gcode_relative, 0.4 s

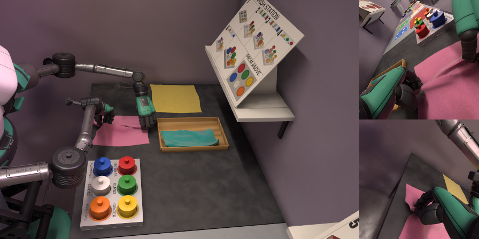R 396 291 814, 0 1 -100, 24 97 0, 0, tips 18 48 121, 22 59 126, 4 55 124, -13 52 122, -28 54 110. L 580 304 794, 2 0 -100, -26 96 -1, 12, tips 17 -39 120, 21 -66 124, 4 -68 124, -13 -67 122, -28 -70 110. Base. Camera 547 -730 1694, 15 76 -64, 99 -11 10

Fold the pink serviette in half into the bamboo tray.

T2 G91 G1 X-1.3 Y4.6 Z-0.9 A0.0 B0.0 C0.0 S0.0
T2 M100 (thumb) -0.4 -4.2 -1.1
T2 M100 (index) -0.8 5.3 -1.0
T2 M100 (middle) 0.0 5.3 -1.0
T2 M100 (ring) 0.0 4.9 0.0
T2 M100 (little) -0.9 4.9 0.0
